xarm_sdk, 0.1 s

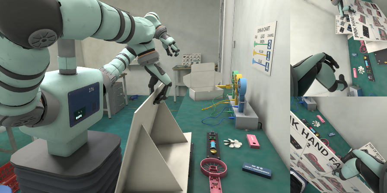R 401 -34 323, -34 0 -94, 94 1 -34, 0, tips 12 31 104, 18 40 105, 2 41 104. L 404 305 433, 30 30 -91, -70 71 0, 13, tips 14 -22 90, 14 -57 92, 6 -37 62. Base. Camera 553 -543 485, -33 91 -27, 94 32 -7
right.set_servo_cartesian([401.0, -34.5, 323.4, -160.1, 0.1, 90.5])
right.set_gripper_position(0)
right.move_thumb(12.0, 30.7, 104.0)
right.move_index(18.0, 39.5, 104.6)
right.move_middle(1.8, 40.8, 103.7)
left.set_servo_cartesian([404.1, 304.7, 433.0, 179.8, 25.2, -135.5])
left.set_gripper_position(133)
left.move_thumb(14.3, -21.5, 90.2)
left.move_index(14.5, -56.8, 91.9)
left.move_middle(5.6, -36.7, 62.1)
base.move(0.0, 0.0, 0.0)

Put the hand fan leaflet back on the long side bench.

right.set_servo_cartesian([400.8, -36.8, 324.0, -160.0, 0.1, 90.5])
right.move_thumb(16.8, 63.2, 86.1)
right.move_index(14.1, 17.2, 90.9)
right.move_middle(4.3, 32.4, 99.0)
left.set_servo_cartesian([403.8, 302.6, 433.6, 179.8, 25.2, -135.5])
left.set_gripper_position(138)
left.move_thumb(13.7, -21.6, 90.2)
left.move_index(14.5, -56.8, 91.8)
left.move_middle(5.6, -36.7, 62.2)
base.move(0.0, 8.9, 0.0)
